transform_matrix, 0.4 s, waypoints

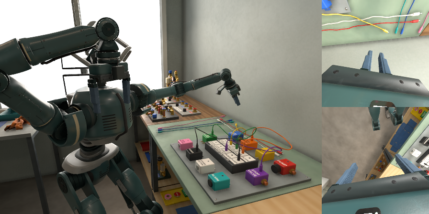R 300 -189 367, 0 0 -100, 0 100 0, 110. L 462 697 185, 29 38 -88, -54 82 18, 19. Base. Camera 750 -601 519, -54 80 -27, 83 55 -3
right matrix: -1.000 0.000 0.001 0.300 0.000 1.000 0.003 -0.189 -0.001 0.003 -1.000 0.367; gripper: 0.110
left matrix: -0.787 -0.543 0.293 0.462 -0.424 0.821 0.382 0.697 -0.448 0.177 -0.876 0.185; gripper: 0.019
base: 0.000 0.000 0.000

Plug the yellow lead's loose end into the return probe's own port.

right matrix: -1.000 0.000 0.000 0.299 0.000 1.000 0.002 -0.189 0.000 0.002 -1.000 0.367
left matrix: -0.410 -0.886 0.217 0.446 -0.778 0.464 0.423 0.776 -0.476 0.004 -0.880 0.130
